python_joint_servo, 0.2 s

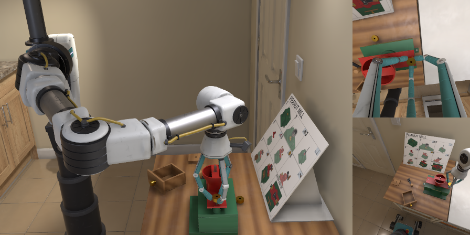R joints 70 62 -73 95 -100 90 -17, 509 -315 128, 0 0 -100, -67 -75 0, 21, tips 0 -17 198, 14 8 199, -15 9 199. Torso joints 462. Camera 430 -1231 779, -2 92 -40, 100 0 -6
arm.servo_j([1.228, 1.076, -1.281, 1.654, -1.739, 1.566, -0.288])
arm.gripper.move(0.021)
arm.move_thumb(0.000, -0.017, 0.198)
arm.move_index(0.014, 0.008, 0.199)
arm.move_middle(-0.015, 0.009, 0.199)
torso.move(0.462)

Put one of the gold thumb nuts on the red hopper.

arm.servo_j([1.220, 1.074, -1.283, 1.652, -1.744, 1.556, -0.288])
arm.gripper.move(0.006)
arm.move_thumb(0.000, -0.003, 0.194)
arm.move_index(-0.007, -0.002, 0.191)
arm.move_middle(0.006, -0.003, 0.190)
